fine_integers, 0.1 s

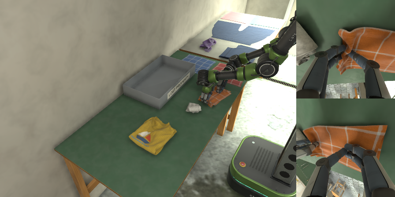R 458 84 20, 8 49 -87, -13 -86 -50, 0, tips 0 -4 145, 12 6 146, -12 4 147. L 482 232 17, 0 0 -100, -16 -99 0, 4, tips 0 13 145, 12 -8 147, -12 -8 147. Base. Camera 50 1399 1004, 49 -61 -62, -80 -60 -4
45840,8420,2011,-26133,1964,-590,0,0,-435,14480,1152,580,14597,-1151,421,14658,48216,23223,1747,31295,-2461,67,389,0,1295,14542,1152,-781,14688,-1151,-827,14680,0,0,0

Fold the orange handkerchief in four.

45872,8457,1997,-26137,1965,-585,0,0,365,14180,1152,180,14397,-1152,-179,14357,48063,23210,1410,31300,-2466,20,25,0,795,14542,1152,-181,14688,-1152,-327,14680,-2,-9,-2
